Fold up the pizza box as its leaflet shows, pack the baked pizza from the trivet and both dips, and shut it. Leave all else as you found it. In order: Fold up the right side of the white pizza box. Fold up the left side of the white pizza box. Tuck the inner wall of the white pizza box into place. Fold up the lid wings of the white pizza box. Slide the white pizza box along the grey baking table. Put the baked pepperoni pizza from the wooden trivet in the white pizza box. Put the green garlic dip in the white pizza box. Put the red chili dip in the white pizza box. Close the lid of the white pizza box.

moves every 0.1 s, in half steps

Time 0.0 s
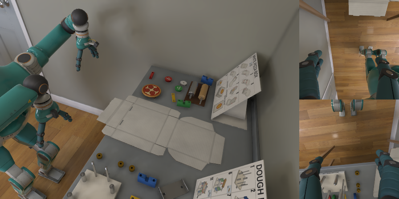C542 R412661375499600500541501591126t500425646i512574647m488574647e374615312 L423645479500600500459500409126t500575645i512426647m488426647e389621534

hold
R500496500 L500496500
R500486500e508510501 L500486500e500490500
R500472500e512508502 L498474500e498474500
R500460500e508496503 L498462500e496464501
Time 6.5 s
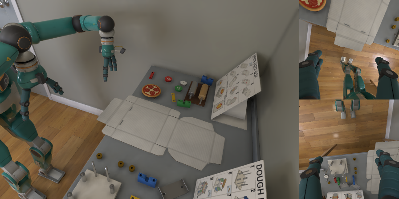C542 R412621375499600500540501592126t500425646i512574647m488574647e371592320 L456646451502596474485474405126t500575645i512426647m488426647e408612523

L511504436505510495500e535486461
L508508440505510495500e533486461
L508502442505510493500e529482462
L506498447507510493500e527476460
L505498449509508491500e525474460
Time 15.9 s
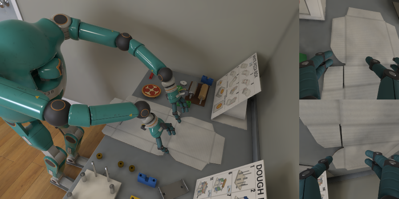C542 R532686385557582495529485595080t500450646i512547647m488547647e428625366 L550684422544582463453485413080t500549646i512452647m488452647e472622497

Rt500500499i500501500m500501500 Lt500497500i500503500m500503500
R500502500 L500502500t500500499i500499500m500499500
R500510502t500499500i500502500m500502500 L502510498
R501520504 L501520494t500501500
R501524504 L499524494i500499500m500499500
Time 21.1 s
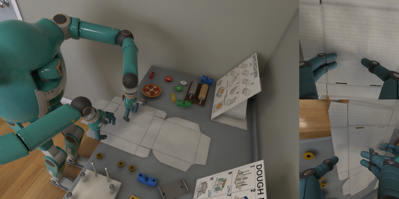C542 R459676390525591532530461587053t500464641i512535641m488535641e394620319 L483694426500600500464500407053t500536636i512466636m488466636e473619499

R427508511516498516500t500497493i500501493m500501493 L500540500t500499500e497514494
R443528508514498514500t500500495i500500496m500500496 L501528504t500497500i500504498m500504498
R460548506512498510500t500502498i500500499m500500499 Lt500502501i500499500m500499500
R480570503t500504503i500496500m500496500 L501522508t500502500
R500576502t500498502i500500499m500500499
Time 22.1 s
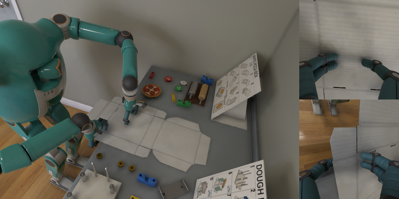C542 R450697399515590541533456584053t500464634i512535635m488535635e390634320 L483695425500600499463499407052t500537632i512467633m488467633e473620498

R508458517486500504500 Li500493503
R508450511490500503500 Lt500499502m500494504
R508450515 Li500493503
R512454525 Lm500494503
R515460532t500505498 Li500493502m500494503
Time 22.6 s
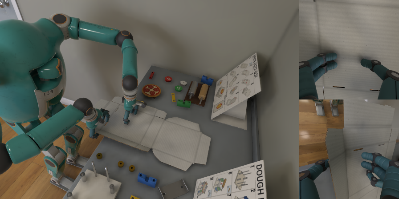C542 R452686404514592536534461586060t500459636i512535635m488535635e397629323 L483695424500600499463500407052t500534632i512465635m488465635e473620498

R520468540t500506498
R522478543t500508497 Lt500502501
R523488547t500509497
R521498546t500510497e537498533
R514500530t500510497 Lt500503501i500496502
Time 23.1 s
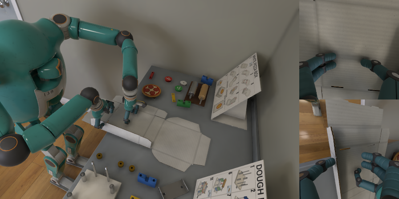C542 R456683414513593535534462586057t500461634i512535635m488535635e406628331 L483695425501600501463501407054t500535633i512463635m488463635e473620498

R508500513 L499520504498500502500i500497502
Rt500508498 Lm500498503
hold
Rt500506499 Li500498502
Lt500504502m500499503
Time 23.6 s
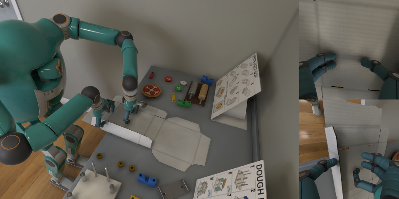C542 R457682415514593535534462586053t500465633i512535635m488535635e407628332 L483695425501600501463501407054t500535632i512463635m488463635e473620498

R508508515
R512516527t500505500 Li500498502
R505508509 Lm500499503
R493494479t500504500 Li500498502
R477492451t500502500 Lm500499503
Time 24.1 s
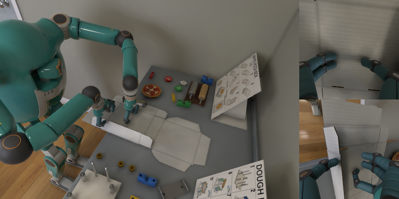C542 R457683415514593535534462586050t500468633i512535635m488535635e408628332 L483695425501600501463501407054t500535633i512464635m488464635e473620498

R465498440 Li500498501
R453508456t500499500 Lt500504502
R445516480t500498501 Lm500499503
R448514503t500496501
R459508522 Li500499501
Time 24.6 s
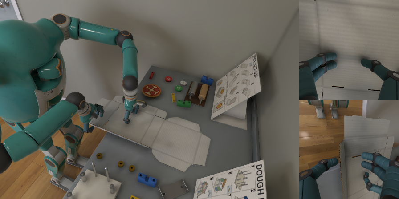C542 R443684408514592536534462586053t500466634i512535635m488535635e397628323 L483695425500600501463501407054t500536633i512464635m488464635e473620498

R479500537t500497500 Lm500500502
R501494548
R521490549
R534490542
R546492528
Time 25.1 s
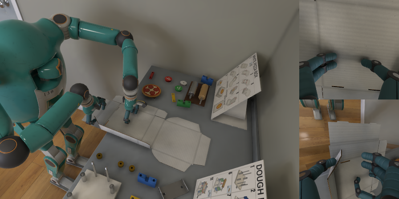C542 R445682418514593535534462586056t500462634i512535635m488535635e405630330 L483695425500600501463501407054t500536633i512464635m488464635e473620498

R553494517
R553496504
R546498495t500502500
R518490495e506486499
R482480501 Lt500504502i500499500
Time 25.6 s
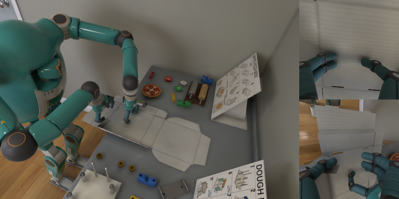C542 R455680420514592536534462586054t500464634i512535635m488535635e410628334 L483695425500600501463501407054t500536633i512465635m488464635e473620498

R464468491 Lt500504503m500500502
R470458472t500499501i500501501m500501501
R500468445
R534486424t500498502i500501502m500501502
R559496417500504502500
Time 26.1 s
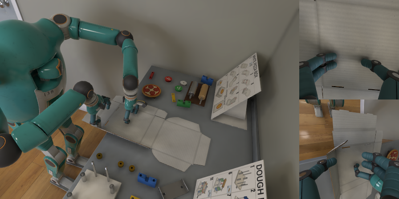C542 R454673408514592536534462586057t500462636i512537637m488537637e404622326 L483695425500600500463500407054t500536633i512464635m488464635e473620499

R569498417498508502500i500501502m500501502
R573498431496516503500
R575498449494524501500t500499502i500502503m500502503 Lm500501502
R583500460494532501500 Li500500501
R592500463492540503500t500499502
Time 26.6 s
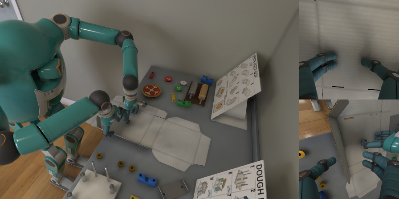C542 R475672392519594529552466578061t500461638i512539640m488539640e405620327 L483695425500600500463500407054t500536633i512464635m488464635e473620499

R596500464492544503500t500496505i500503504m500503504e544484542
R598500466492544503500t500497503i500502502m500502502e547482548 Lt500505502
R600500465492544503500t500496505i500504505m500504505e550484555
R596504466492542503500t500499502i500501502m500501502e552488563
R585500470492536501500t500496503i500504503m500504503 Li500501500
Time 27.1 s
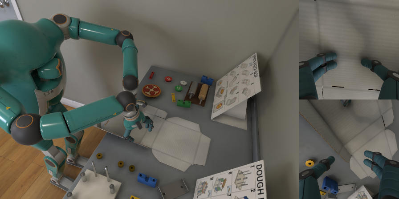C542 R501672382524596513580473553071t500456644i512544645m488544645e418616341 L483695426500600500463500407054t500536633i512465635m488465635e473620499

R569502474494530501500t500495502i500504502m500504502
R552518482496522501500t500496501
R541536488496518501500 Li500499500
R529552494 Li500499500
R518560501 Lt500504502i500499500
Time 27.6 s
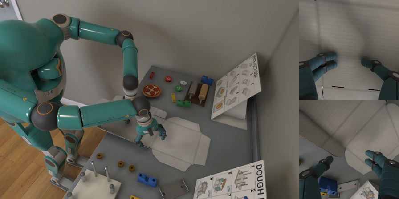C542 R512680379524597506588475541079t500451645i512548647m488548647e426618355 L483695426500600500463500407054t500536633i512465635m488465635e473620499

R520540515 Li500500501
R529510532 Li500500501
R525490547 Li500501500
R512484553 Li500501500
R493484550500502500500 Li500499500
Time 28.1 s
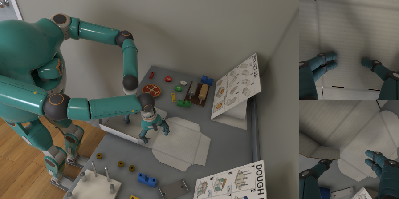C542 R516680389525597506588475541080t500451645i512548647m488548647e430619367 L483695426500600500463500407054t500536633i512465635m488465635e473620499

R476482544 Lt500503502i500499500
R462488532e485494454 Li500499500
R452494519 Li500500501
R446502506 Li500500501
R447510496
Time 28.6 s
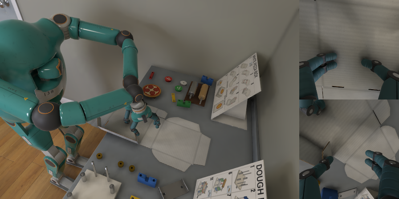C542 R504678395525597506588475540079t500452645i512548647m488548647e426618356 L483695426500600500463500407054t500536633i512465635m488465635e473620498

R460512490
R474512488
R484510488t500498501
R486512488 Lt500503502i500501500
R491508491500500500500t500498500 Li500501500
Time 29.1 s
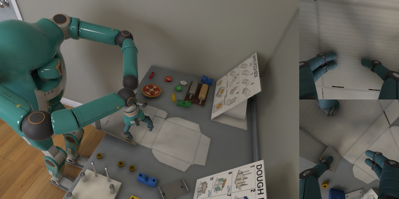C542 R498681393525597506588475540079t500452646i512548647m488548647e421620348 L483695426500600500463500407054t500536633i512465635m488465635e473620498

Lt500502502i500501500
Li500500501
Li500500501
Li500500501
Li500499500m500500501
Li500500499
R504504497 Li500500499
Li500501500
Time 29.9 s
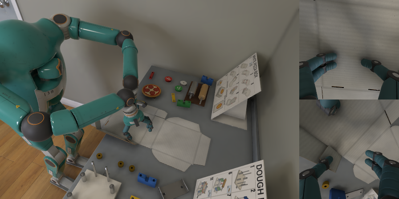C542 R498681392525597506588475540080t500451646i512548647m488548647e421620347 L483695425500600500463500407054t500535633i512465634m488464634e473620499

Li500500501m500501502
hold
Lm500502502
R505496503
R512482510500502500500
R519468518500504500500
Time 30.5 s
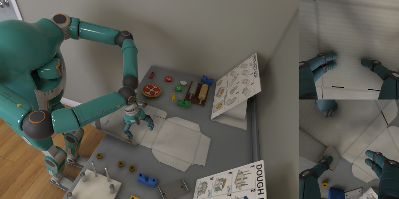C542 R499678393525597505588475539080t500451646i512548647m488548647e422620348 L483695425500600500463500407054t500536633i512465635m488464634e473620499

R521460517
R516456516t500502500i500499500m500499500 L498512502m500502503
R506456513498492502500t500506500i500496500m500496500 L498490502t500502502
R496466515497482505500t500511500i500492500m500492500 L498462500m500502502
R482488517495476509500t500499500i500499500m500499500e505482507 L500426500m500501500
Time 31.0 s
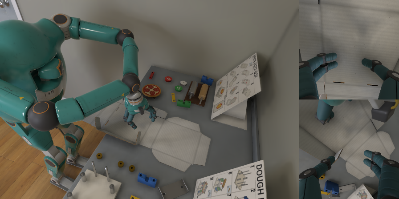C542 R501668398522597506586478547068t500458646i512543647m488543647e425614352 L483690426500600500463500407055t500538635i512465635m488466637e473618499

R471508520494468511500t500506499i500494499m500494499e503492506 L496412513494500501500t500499499m500499498
R457524526492454513500t500499498i500500497m500500497e501504508 L484424543487502506500
R451530535490446514500t500504500i500497500m500497500 L476448572479502509500t500499499
R449532536490446516500t500498498i500501498m500501498 L471476593471502512500
R452534533490452516500t500502493i500497493m500497493 L464500604467502513500
